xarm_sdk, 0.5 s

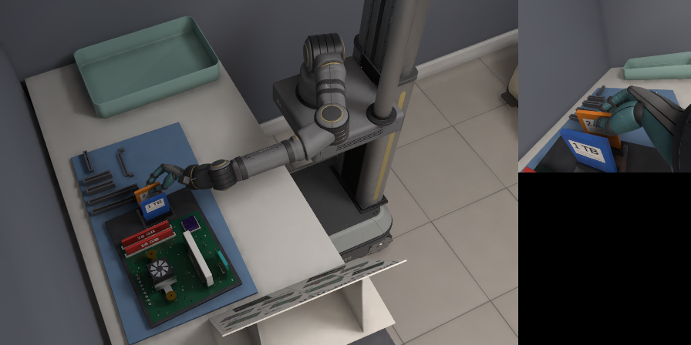R 640 147 115, 83 2 -55, 3 -100 1, 0, tips 14 34 104, 21 46 105, 5 47 105. Base. Camera 723 1065 1398, -23 -54 -81, -91 42 -2
arm.set_servo_cartesian([640.0, 146.6, 114.8, 179.3, -56.6, 2.2])
arm.set_gripper_position(0)
arm.move_thumb(14.4, 33.9, 103.7)
arm.move_index(21.1, 46.3, 105.4)
arm.move_middle(5.1, 46.6, 104.7)
base.move(0.0, 0.0, 0.0)

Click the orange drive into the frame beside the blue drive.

arm.set_servo_cartesian([639.1, 146.6, 116.5, 179.9, -55.6, 1.6])
arm.move_thumb(20.5, 76.3, 70.4)
arm.move_index(13.9, 22.4, 91.4)
arm.move_middle(3.7, 23.6, 89.9)
base.move(0.1, 0.1, 0.0)
